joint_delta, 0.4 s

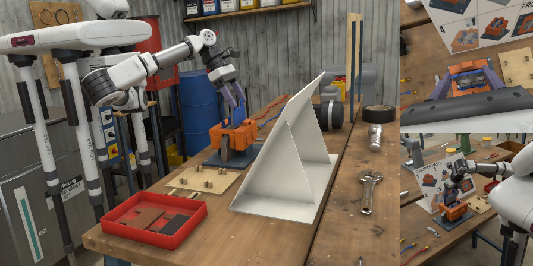R joints 66 103 -64 126 -88 90 63, 685 3 190, 45 0 -89, 1 -100 0, 72. Torso joints 580. Base. Camera 1107 -962 400, -49 82 -28, 87 48 -11

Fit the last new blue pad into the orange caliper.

R502493488507488493502490 B500500500
